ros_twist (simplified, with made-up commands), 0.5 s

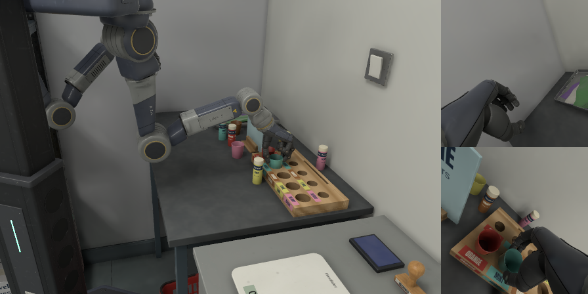R 336 -565 920, -5 -3 -100, 59 -81 0, 38, tips 15 19 124, 23 72 125, 6 72 125, -10 42 56, -22 42 51. L 567 -43 1111, 41 -21 -89, -91 -3 -41, 28, tips 15 -25 125, 21 -68 126, 4 -68 125, -12 -69 121, -27 -71 109. Base. Camera -696 -636 1451, 87 22 -44, 26 -97 3

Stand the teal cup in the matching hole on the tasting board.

right_twist: {linear: {x: 0.000, y: 0.000, z: 0.000}, angular: {x: 0.00, y: 0.00, z: 0.00}}
right_gripper: {position: 0.044}
right_thumb: {thumb_x: -0.002, thumb_y: -0.027, thumb_z: 0.004}
right_index: {index_x: 0.002, index_y: 0.018, index_z: 0.002}
right_middle: {middle_x: 0.000, middle_y: 0.020, middle_z: 0.005}
right_ring: {ring_x: 0.000, ring_y: 0.000, ring_z: 0.000}
right_little: {little_x: 0.000, little_y: 0.000, little_z: 0.000}
left_twist: {linear: {x: 0.000, y: 0.000, z: 0.000}, angular: {x: 0.00, y: 0.00, z: 0.00}}
left_gripper: {position: 0.028}
left_thumb: {thumb_x: 0.000, thumb_y: 0.000, thumb_z: 0.000}
left_index: {index_x: 0.000, index_y: 0.000, index_z: 0.000}
left_middle: {middle_x: 0.000, middle_y: 0.000, middle_z: 0.000}
left_ring: {ring_x: 0.000, ring_y: 0.000, ring_z: 0.000}
left_little: {little_x: 0.000, little_y: 0.000, little_z: 0.000}
cmd_vel: {linear: {x: 0.000, y: 0.000}, angular: {z: 0.000}}
